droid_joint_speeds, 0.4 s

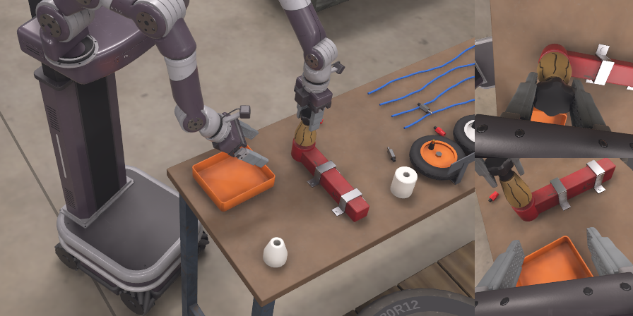R joints -5 39 42 90 130 42 9, 510 -32 142, 49 56 -66, 75 -66 0, 86. L joints -6 63 4 73 0 41 -108, 560 137 137, -1 0 -100, 92 -39 -1, 45. Torso joints 856. Base. Camera 1111 -1077 1461, -35 56 -75, 82 57 5

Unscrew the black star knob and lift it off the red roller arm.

[0.00, 0.00, 0.00, 0.00, 0.00, 0.00, 0.00, 0.09, 0.00, -0.01, 0.03, -0.03, 0.01, 0.02, 2.06, 0.63, 0.000, 0.000, 0.000, 0.000]
